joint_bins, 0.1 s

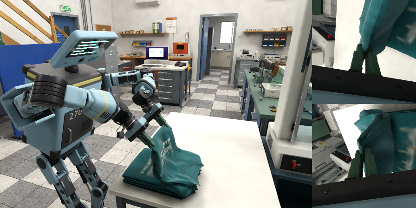R joints 134 25 -126 113 -130 56 15, 567 -104 236, 71 7 -70, -70 -1 -71, 6. L joints 117 33 -105 114 45 -71 3, 564 104 236, 72 -6 -70, -70 -1 -72, 7. Torso joints 469. Base. Camera 868 -827 696, -34 88 -32, 93 35 -1

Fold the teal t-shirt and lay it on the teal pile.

130 128 129 120 141 121 114 0 131 128 129 121 137 134 120 0 129 128 128 128
